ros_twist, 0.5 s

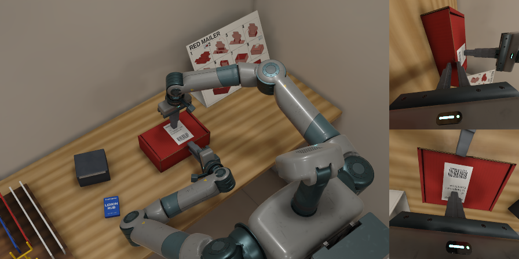R 730 -11 96, 11 0 -99, -4 100 0, 0. L 605 -15 78, 93 -11 -35, 35 1 93, 18. Base. Camera -232 549 1413, 52 -36 -77, -57 -82 0

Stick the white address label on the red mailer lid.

right_twist: {linear: {x: -0.090, y: -0.004, z: -0.003}, angular: {x: 0.00, y: 0.00, z: 0.00}}
right_gripper: {position: 0.000}
left_twist: {linear: {x: 0.000, y: 0.000, z: 0.000}, angular: {x: 0.00, y: 0.00, z: 0.00}}
left_gripper: {position: 0.016}
cmd_vel: {linear: {x: 0.000, y: 0.000}, angular: {z: 0.000}}
